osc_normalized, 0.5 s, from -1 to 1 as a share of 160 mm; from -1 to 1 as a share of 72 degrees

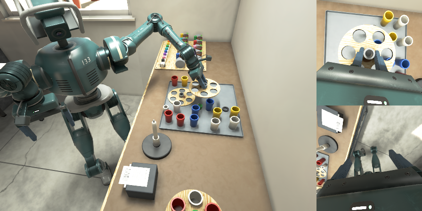R 398 -123 334, 0 0 -100, 0 -100 0, 110. L 289 611 152, 38 35 -85, 67 -74 -1, 31. Base. Camera 905 37 777, -66 30 -69, 46 88 -6

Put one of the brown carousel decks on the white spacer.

[0.000, 0.000, 0.000, 0.000, 0.000, 0.000, -1.00, 0.273, -0.805, 0.302, 0.000, 0.000, 0.000, 0.65, 0.000, 0.000, 0.000]
